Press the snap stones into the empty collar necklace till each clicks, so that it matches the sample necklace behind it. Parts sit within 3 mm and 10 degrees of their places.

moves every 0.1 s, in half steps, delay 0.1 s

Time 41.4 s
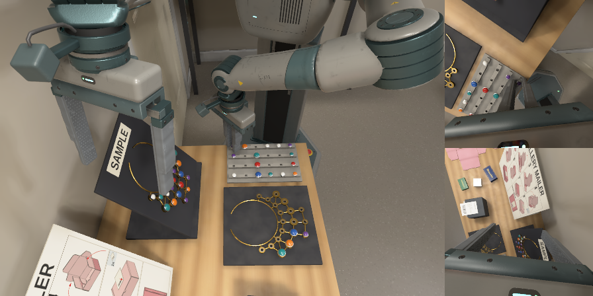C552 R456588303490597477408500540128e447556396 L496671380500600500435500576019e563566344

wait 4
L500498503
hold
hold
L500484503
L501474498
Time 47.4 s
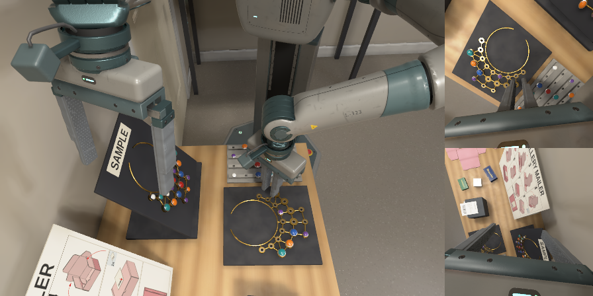C552 R457588303490597477408500540128e447555396 L518666341500600500429500571018e596564340

L475510562500492500500
L488508534e477504500
Le490504500
hold
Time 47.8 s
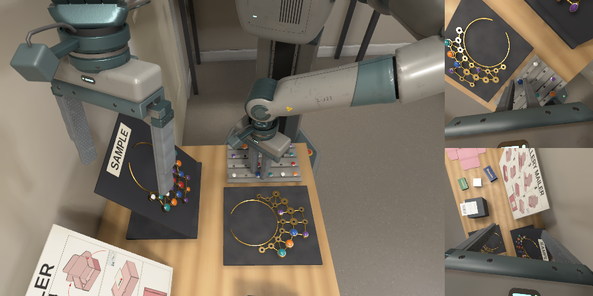C552 R456588303490597477408500540128e447555396 L513668354500600499426501567024e589564340

hold
hold
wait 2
L500510503
L500520503
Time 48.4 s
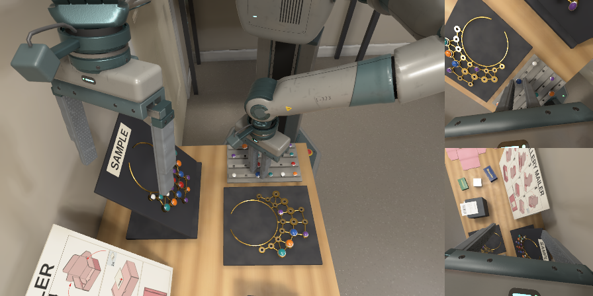C552 R456588303490597477408500540128e447555396 L513668354500600500426500567024e589564340

L500520503
hold
hold
hold
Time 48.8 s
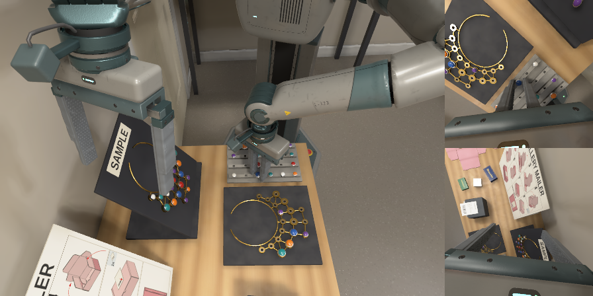C552 R456588303490597477408500540128e447555396 L513671354500600500426500567024e588566340

L500498503500500500477
hold
hold
hold
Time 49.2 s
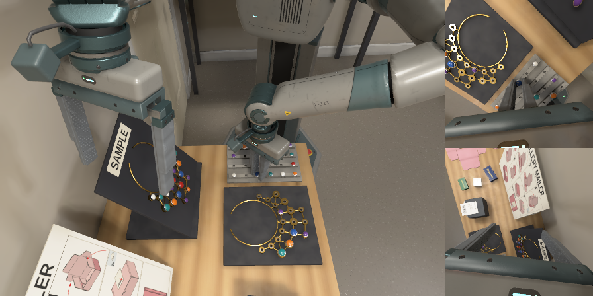C552 R456588303490597477408500540128e447555396 L513671354500600500426500567017e588566340

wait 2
L499486502
L501472498
L515466481
L530470460e540486501
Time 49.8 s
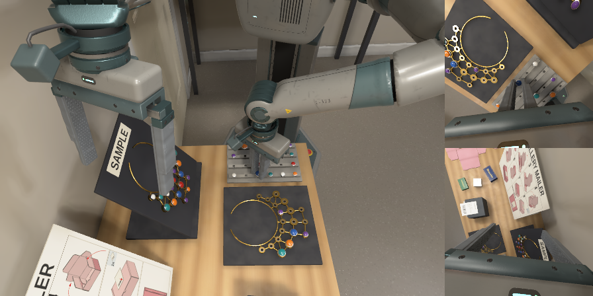C552 R456588303490597477408500540128e447555396 L514668353500600500426500567017e590565340

L550480432e557490502
L564490411
L573500397
L573504400
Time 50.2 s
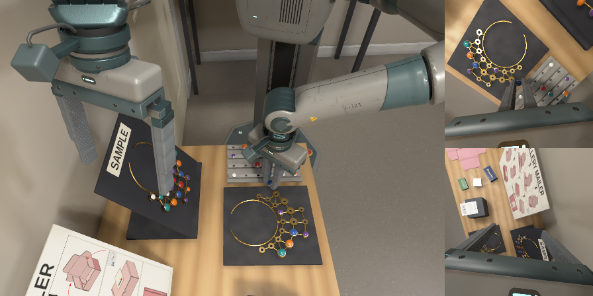C552 R456588303490597477408500540128e447556396 L522665341500600500426500567017e598563340

L558510421
L540512447
L518508474
hold
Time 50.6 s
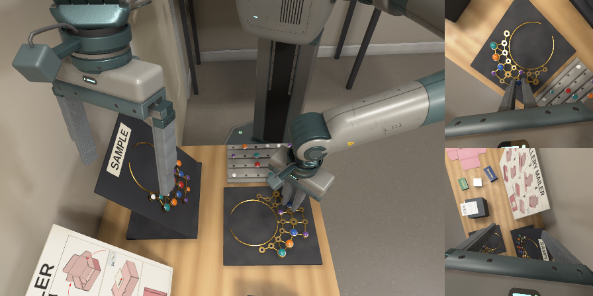C552 R457588303490597477408500540128e447556396 L532668328500600500426500567017e609566341

hold
hold
L500498503
L500500503e488498498
L500508503
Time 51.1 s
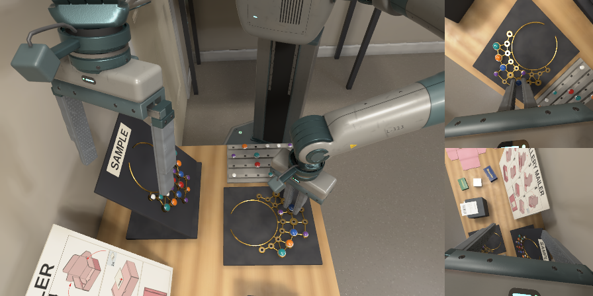C552 R457588303490597477408500540128e447556396 L532668327500600500426500567017e609567341

L497516503
L497520503
L499520502
hold
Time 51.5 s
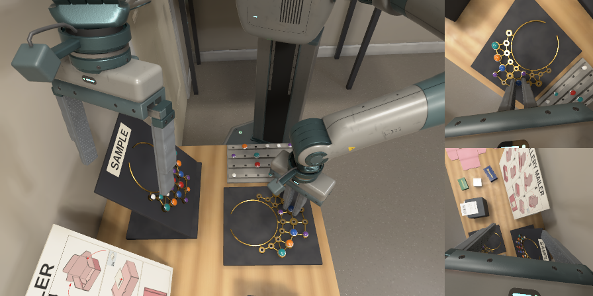C552 R457588303490597477408500540128e447556396 L532670327500600500426500567017e608567341

L500506503
hold
hold
L500512503
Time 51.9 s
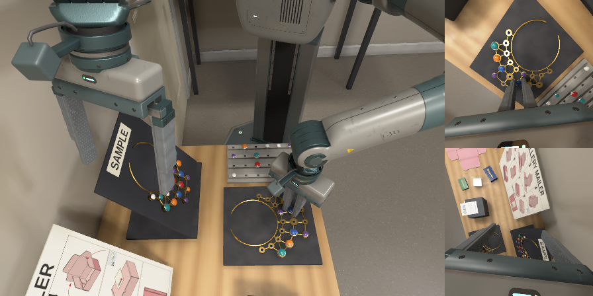C552 R457588303490597477408500540128e447555396 L532671327500600500426500567017e608568340

L500518503
L500520503
L500518503
L500510503
L500502503
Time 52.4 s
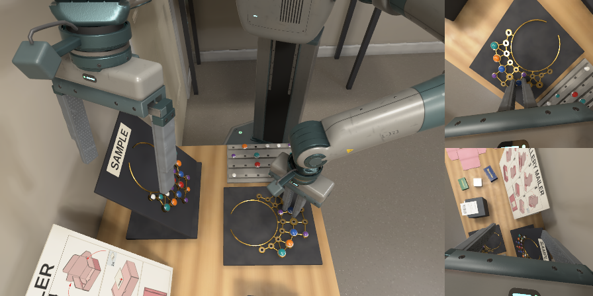C552 R457588303490597477408500540128e448556396 L532672327500600499426500567017e608569340

L500500503
hold
hold
L500494503
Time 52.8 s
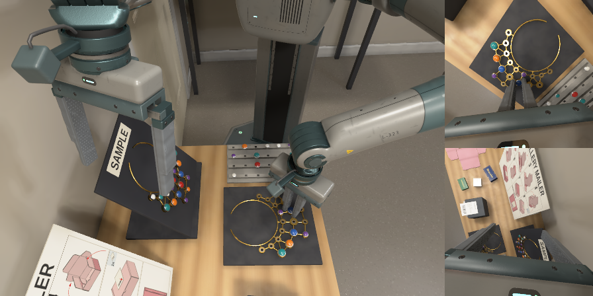C552 R457588303490597477408500540128e448556396 L532672327500600500426500567017e608568340

L500490503
hold
hold
hold
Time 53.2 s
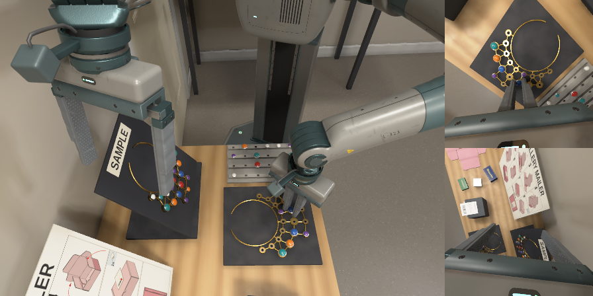C552 R457588303490597477408500540128e447555396 L532671327500600500426500567017e608568340

hold
hold
L499502504
L499506504
hold
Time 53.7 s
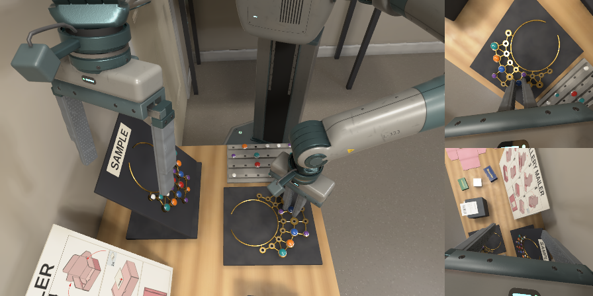C552 R457588303490597477408500540128e447555396 L532671327500600500426500567017e608568340

L500502503500500500510
L500500503500500500505
hold
L499498502
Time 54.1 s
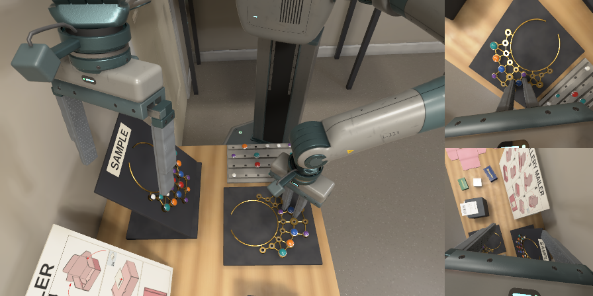C552 R457588303490597477408500540128e447555396 L532672327500600500426500567022e609569340

L499496502
L499486502
L498476506500498500500
L498472522500492500500
L497476542500486500500e496482502
L497482567500482500500e493480502
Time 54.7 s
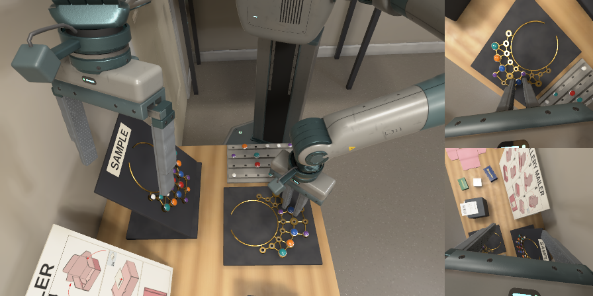C552 R457588303490597477408500540128e447556396 L532669328500600500425500566022e609567341

L497484587500482500497
L496490604501480498500
L497494613501480498500
L496496617501480498500
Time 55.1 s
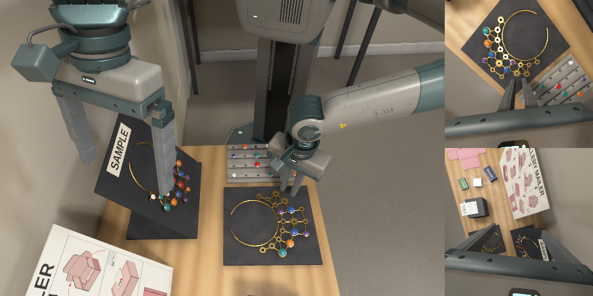C552 R457588303490597477408500540128e447556396 L531667341500600499418500557019e609563341

L496496620500480500500e471492497
L496496620502480501500e460492499
L497498618502480501500e456498498
L497504606503480500500
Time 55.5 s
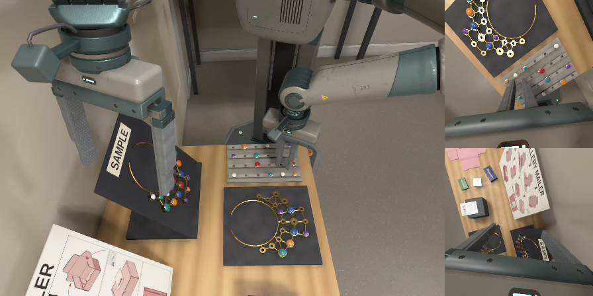C552 R457588303490597477408500540128e448556396 L531666361500600499411500546019e604562341

L497510587501482498500
L497510562501484498500
L497508542500488500500
L498502522502492501500
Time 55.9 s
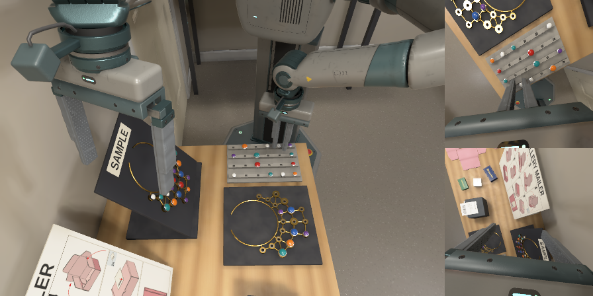C552 R457588303490597477408500540128e448556396 L530668377500600500407501536019e596563340

hold
hold
L500500503
hold
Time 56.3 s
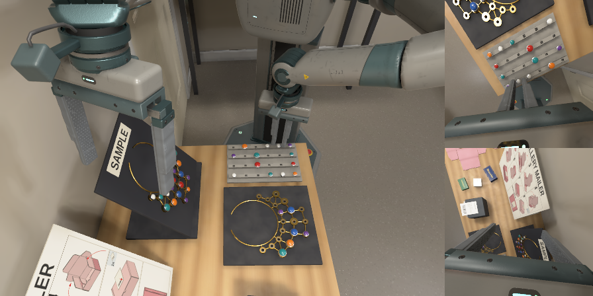C552 R457588303490597477408500540128e448556396 L530668379500600500405500533019e595564340

hold
L500510503
L500518503
L500518503
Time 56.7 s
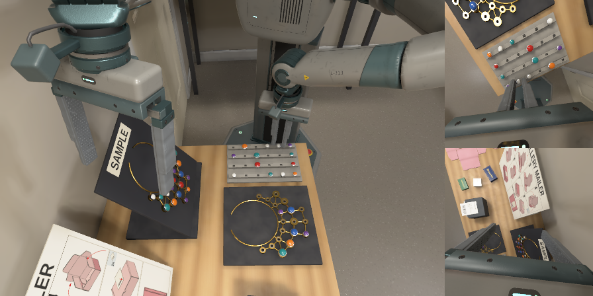C552 R456588303490597477408500540128e448556396 L530669379500600500405500533019e595565340

hold
hold
hold
L500498503498500499482
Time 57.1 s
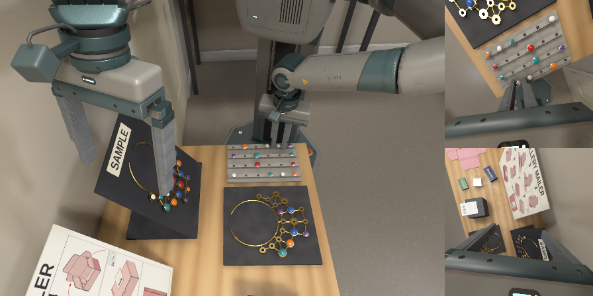C552 R457588303490597477408500540128e448556396 L530671379500600500405500533019e595567340

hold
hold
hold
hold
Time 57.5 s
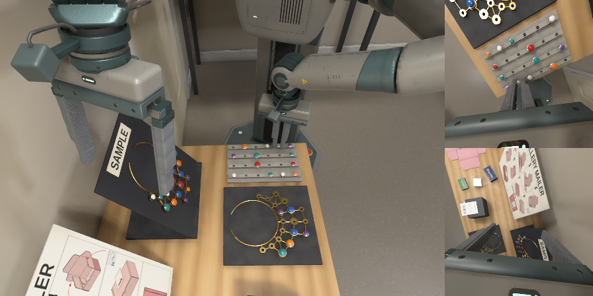C552 R456588303490597477408500540128e448556396 L530671379500600500405500533012e594566340

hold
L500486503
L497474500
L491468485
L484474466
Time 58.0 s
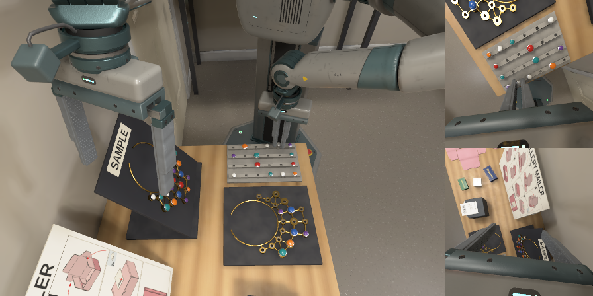C552 R457588303490597477408500540128e448556396 L530669379500600500406500533012e595565340

L474482440e512484502
L466490418e507490501
L457494401e497494500
L453496393
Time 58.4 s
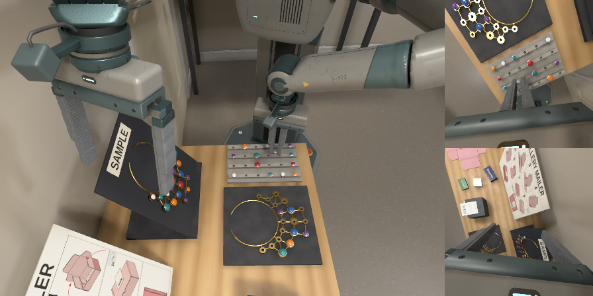C552 R457588303490597477408500540128e448556396 L525666368501600500405500533012e596562340

L451496389
L451498391
L457504404
L464510420e474518497
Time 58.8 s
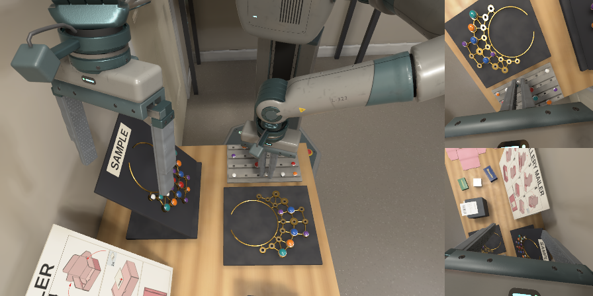C552 R456588303490597477408500540128e447556396 L517666349501600501406500533012e594563340

L475512444
L483508463
L491504482
hold
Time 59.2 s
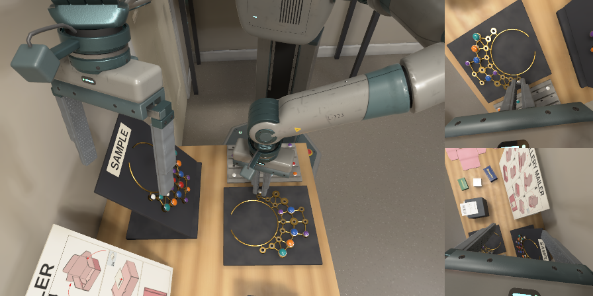C552 R456588303490597477408500540128e447556396 L513668338500600500406500533012e590566340

hold
hold
L500508503
L500516503
L500522503
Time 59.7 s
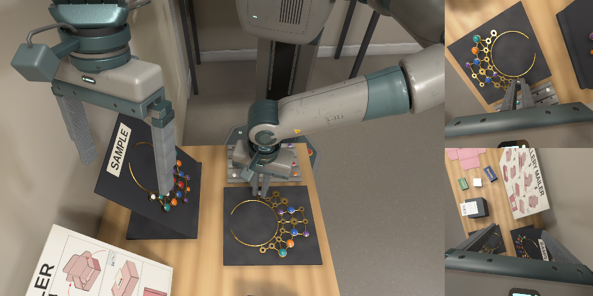C552 R457588303490597477408500540128e447556396 L512669338500600500405500533012e590567340

L500520503
hold
hold
hold
